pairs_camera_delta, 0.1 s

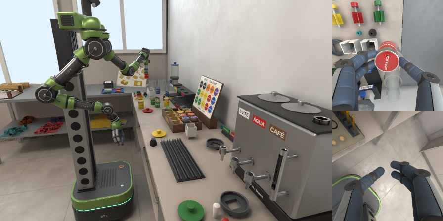R -293 209 1245, 27 92 -27, -32 -17 -93, 12, tips 0 -15 146, 12 14 147, -12 14 147. L -223 -434 2177, 0 94 34, -9 -34 94, 40, tips 0 29 145, 12 -29 147, -12 -29 147. Base. Camera 1358, 0 -94 -34

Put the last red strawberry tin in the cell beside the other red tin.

R: position x=+0 y=+0 z=+0 rotation rx=+0.1 ry=+0.0 rz=+0.0 grip=-1 thumb thumb_x=+0 thumb_y=+0 thumb_z=+0 index index_x=+0 index_y=-1 index_z=+0 middle middle_x=+0 middle_y=+0 middle_z=+0 | L: position x=+58 y=-1 z=-56 rotation rx=-0.4 ry=+2.7 rz=+1.4 grip=-15 thumb thumb_x=+0 thumb_y=-14 thumb_z=-3 index index_x=+0 index_y=+12 index_z=-2 middle middle_x=+0 middle_y=+12 middle_z=-2 | base forward=+0 left=+0 turn_left=+0.0
